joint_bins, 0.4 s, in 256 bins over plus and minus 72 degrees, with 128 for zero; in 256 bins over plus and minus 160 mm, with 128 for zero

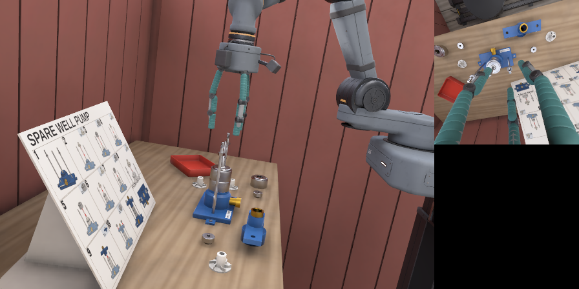R joints -2 -16 17 101 -20 73 -32, 541 110 247, 0 1 -100, -49 87 1, 73. Torso joints 801. Base. Camera 461 1018 410, 11 -97 -23, -98 -14 13

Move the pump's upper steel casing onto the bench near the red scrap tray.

137 130 133 139 134 107 123 146 128 128 128 128
